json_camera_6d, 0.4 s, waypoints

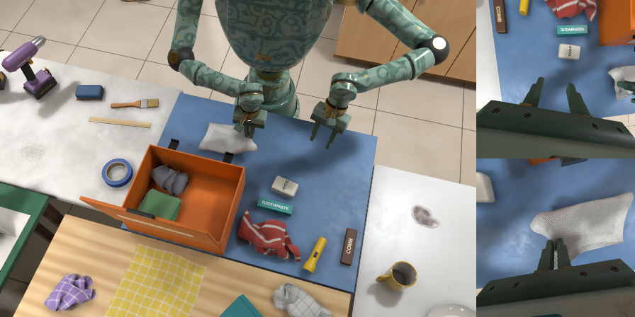R 40 -88 1505, 0 56 83, -97 -19 13, 8. L 268 -58 1354, -19 72 67, -84 -47 27, 45. Base. Camera 1368, -2 -48 -88
{"right": {"position": [0.040, -0.088, 1.505], "rotation": [-0.233, 0.807, -0.543, -0.972, -0.193, 0.131], "gripper": 0.008}, "left": {"position": [0.268, -0.058, 1.354], "rotation": [-0.509, 0.513, -0.691, -0.840, -0.471, 0.269], "gripper": 0.045}, "base": [0.000, 0.000, 0.000]}

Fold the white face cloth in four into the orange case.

{"right": {"position": [0.033, -0.097, 1.492], "rotation": [-0.233, 0.808, -0.541, -0.972, -0.194, 0.130], "gripper": 0.005}, "left": {"position": [0.268, -0.058, 1.354], "rotation": [-0.509, 0.513, -0.691, -0.840, -0.471, 0.269], "gripper": 0.045}, "base": [0.000, 0.000, 0.000]}
